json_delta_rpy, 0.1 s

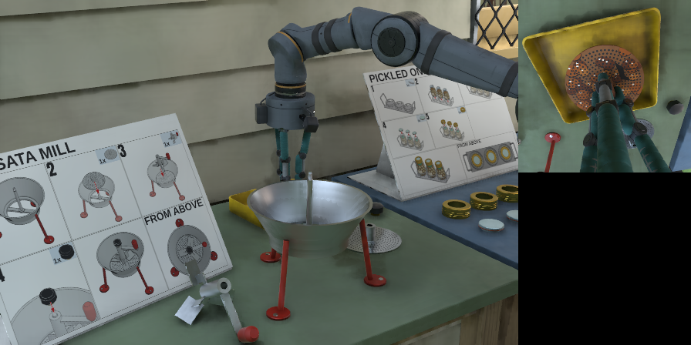R 674 256 63, 0 0 -100, 59 -81 0, 21. Base. Camera -533 1088 616, 80 -50 -34, -53 -85 0

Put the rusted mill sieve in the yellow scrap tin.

{"arm": {"position": {"x": 0.1, "y": 0.0, "z": -3.2}, "grip": 0.11}}
